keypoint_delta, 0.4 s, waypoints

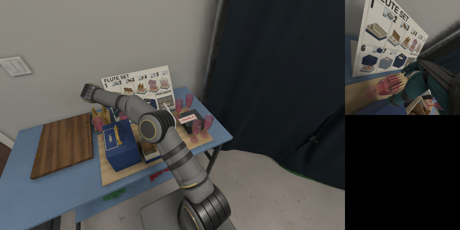R -263 511 535, 1 100 0, 53 0 85, 66, tips 13 0 105, 18 78 105, 3 79 105. Base. Camera 1513, 0 71 71, 100 0 0

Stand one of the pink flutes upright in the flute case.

R493501505497500497499500507t500500500i500500500m500500500 B500500500
